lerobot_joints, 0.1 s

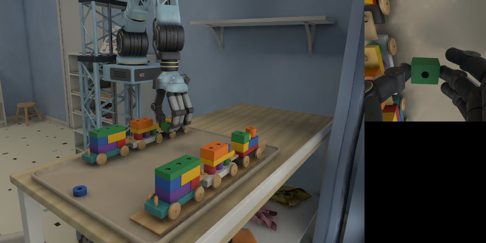R joints 29 34 -6 116 7 29 -32, 543 -330 104, 1 -1 -100, 99 -14 2, 36, tips 0 -31 177, 30 38 178, 0 28 179, -30 38 178. Torso joints 485. Base. Camera 1096 -1063 357, -54 80 -26, 82 57 2
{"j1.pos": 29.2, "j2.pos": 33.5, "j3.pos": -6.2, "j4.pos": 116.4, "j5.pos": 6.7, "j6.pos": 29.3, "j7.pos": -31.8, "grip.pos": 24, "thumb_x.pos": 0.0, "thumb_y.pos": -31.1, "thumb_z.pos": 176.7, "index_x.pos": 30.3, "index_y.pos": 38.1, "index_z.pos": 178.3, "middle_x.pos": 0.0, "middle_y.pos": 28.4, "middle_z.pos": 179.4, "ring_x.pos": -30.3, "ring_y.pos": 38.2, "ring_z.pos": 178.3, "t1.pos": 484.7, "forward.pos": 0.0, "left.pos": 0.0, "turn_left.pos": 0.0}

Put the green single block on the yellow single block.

{"j1.pos": 26.8, "j2.pos": 28.4, "j3.pos": -6.0, "j4.pos": 124.1, "j5.pos": 5.8, "j6.pos": 27.5, "j7.pos": -31.2, "grip.pos": 14, "thumb_x.pos": 0.0, "thumb_y.pos": -19.9, "thumb_z.pos": 174.1, "index_x.pos": 30.3, "index_y.pos": 37.7, "index_z.pos": 178.2, "middle_x.pos": 0.0, "middle_y.pos": 11.0, "middle_z.pos": 174.1, "ring_x.pos": -30.3, "ring_y.pos": 37.8, "ring_z.pos": 178.2, "t1.pos": 484.7, "forward.pos": 0.0, "left.pos": 0.0, "turn_left.pos": 0.0}
